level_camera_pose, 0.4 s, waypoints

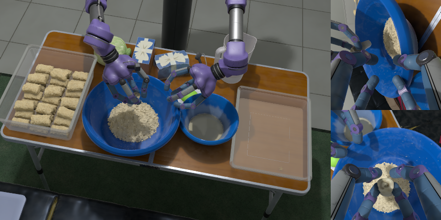R -53 1249 879, 48 82 -31, -87 41 -27, 29, tips 0 -24 179, 24 0 179, 0 24 179, -24 0 178. L 83 1275 908, -81 57 -17, 24 59 77, 48, tips 0 33 178, 35 0 178, 0 -35 178, -35 0 178. Camera 1440, 3 83 55, 100 -4 0
R487812470548582469413541473029t500500500i500500500m500500500r500500500 L521819477419557483524559577048t500500500i500500500m500500500r500500500

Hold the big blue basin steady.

R482814470548582469413541473014t500501500m497495498r504504498 L522821477421559483526557578051t500503501
